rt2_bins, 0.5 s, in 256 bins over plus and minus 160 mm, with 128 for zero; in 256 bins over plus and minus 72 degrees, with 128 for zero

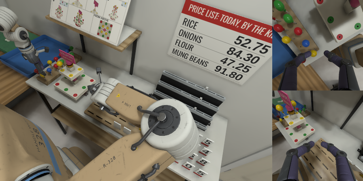R 412 4 1071, 45 62 -64, 81 -59 0, 17, tips 0 -17 146, 0 17 146. L 319 375 971, 12 -2 -99, -37 -93 -2, 35, tips 0 26 146, 0 -25 147. Base. Camera 118 -365 1617, 55 32 -77, 62 -78 12

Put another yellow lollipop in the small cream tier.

0 128 128 128 128 128 128 220 128 128 128 128 128 128 122 141 112 135 127 122 185 128 128 128 128 128 128 128 128 128
